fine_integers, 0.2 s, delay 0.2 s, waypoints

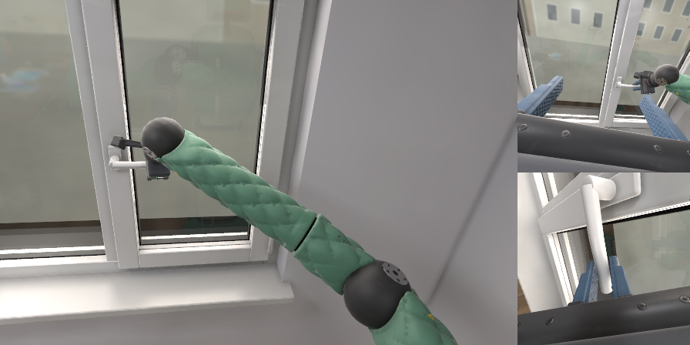R 1044 315 1464, 69 19 -70, 70 8 71, 18. L 638 556 1674, 99 -8 -7, -9 -99 -8, 110. Camera 189 231 1980, 83 -19 -53, -16 -98 9
104400,31451,146395,16596,19459,8800,1783,63806,55636,167444,-22935,1935,-21365,11000

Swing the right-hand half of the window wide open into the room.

96968,29589,146395,15032,21410,10400,14,63125,55311,167644,-22887,1964,-21395,11000
